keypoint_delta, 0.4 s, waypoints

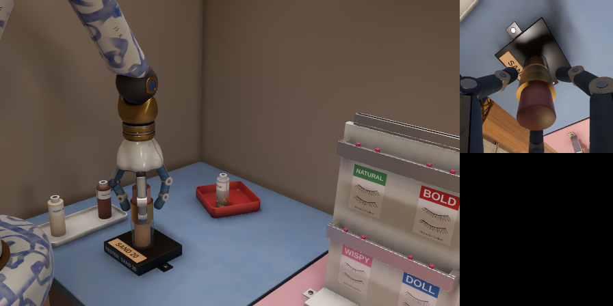R -157 437 832, 1 100 0, 95 -1 -32, 55, tips 0 -35 147, 31 18 147, -30 18 146. Base. Camera 543, 1 35 94, 100 -4 0

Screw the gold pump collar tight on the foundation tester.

R500501501509499438488499559i500500500m500499500 B500500500
